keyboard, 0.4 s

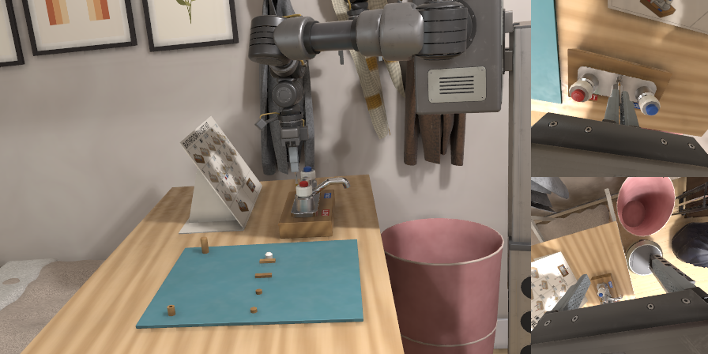R 290 165 1920, 0 100 0, 99 0 -14, 110. L 40 417 1603, 0 100 0, 14 0 99, 5. Base. Camera 575, -3 26 96, 99 10 0

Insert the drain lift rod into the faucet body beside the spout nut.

L> f9 x5
